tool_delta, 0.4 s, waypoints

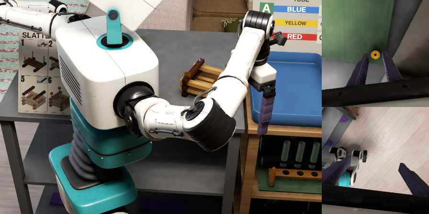R 222 846 1088, 0 100 0, 45 0 -89, 128. L -384 1168 1801, 0 100 0, 42 0 -91, 36. Base. Camera 2033, 0 60 80, 100 0 0

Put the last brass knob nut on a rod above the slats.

R500500500 L501500519500500500500 B500500500
